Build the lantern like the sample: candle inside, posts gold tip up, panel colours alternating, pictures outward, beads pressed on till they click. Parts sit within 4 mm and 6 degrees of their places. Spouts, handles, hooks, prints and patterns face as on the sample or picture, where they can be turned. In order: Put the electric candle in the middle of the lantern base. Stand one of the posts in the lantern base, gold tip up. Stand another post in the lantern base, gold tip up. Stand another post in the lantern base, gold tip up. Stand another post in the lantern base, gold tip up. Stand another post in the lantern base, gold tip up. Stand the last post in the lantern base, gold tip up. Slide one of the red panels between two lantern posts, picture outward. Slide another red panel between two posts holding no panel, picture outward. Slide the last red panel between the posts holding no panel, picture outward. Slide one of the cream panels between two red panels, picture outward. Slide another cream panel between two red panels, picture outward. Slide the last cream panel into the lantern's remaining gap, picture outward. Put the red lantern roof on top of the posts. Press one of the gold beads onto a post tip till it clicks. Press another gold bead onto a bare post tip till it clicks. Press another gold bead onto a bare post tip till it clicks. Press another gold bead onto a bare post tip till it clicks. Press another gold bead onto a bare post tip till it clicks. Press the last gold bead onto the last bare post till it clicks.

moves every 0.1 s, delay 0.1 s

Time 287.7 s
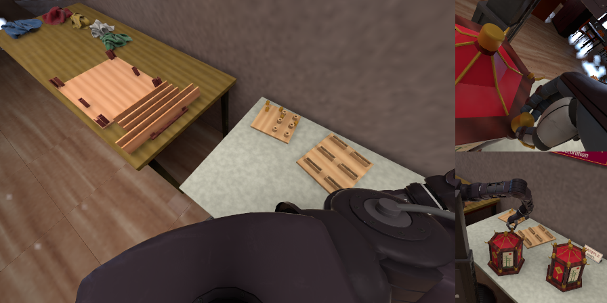C562 R598612260497600500402497482013t512526605i520552605m505552605r492536547l482535543e612522223

R499505500
R499506500
R498506501
R499506501
R499508501
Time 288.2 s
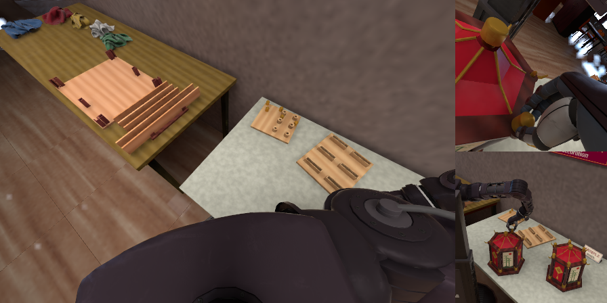C562 R598614260497600500402497482013t512527604i520552605m505552605r492536547l482535543e614523224

R499510501
R500512501t503525490i498487496m500490496
hold
R500507501
R500504501
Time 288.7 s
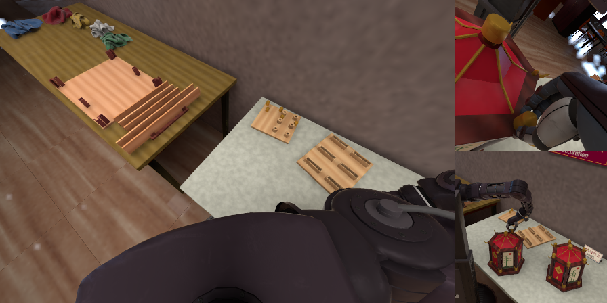C562 R599616260497600500402497482012t512527604i520551605m505552604r492536547l482535543e615524225

R501503501
R500503501
hold
R499503501
hold
Rt503522491i498489496m500490496
R500502501t501510497i499495498m500495498
R500500501t500499500i500501500m500501500
R499499501t500497500i500502500m500503500
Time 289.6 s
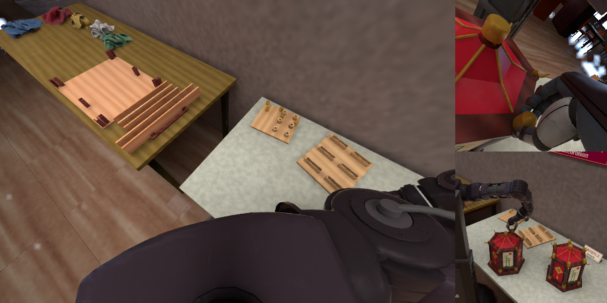C562 R598615260497600499402497482013t512527604i520552605m505552605r492536547l482535543e614524224

Rt500496500i500504500m500505500
R499494500t500488500i500512500m500513500r500500501l500499502
R499488500t501488500i500513500r500498505l500499504
R498479501500501500500t501492500i500508500r500499504
R498471502501503500500i500502500m501502500
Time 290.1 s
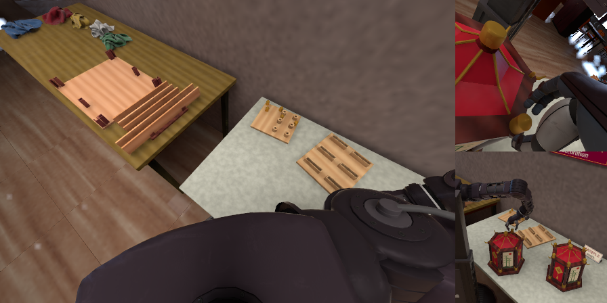C562 R598612260497600500402497482038t512514604i520565605m505565605r492535550l482534545e613522223

R499469513502506500500r500498503l501499503
R499473529503509500500r500498503
R499485545503511500500r500499504e507503516
R499499555504511500500r500500502l500500501e513510526
R499509558504511500500r500501501l500500501e516517533
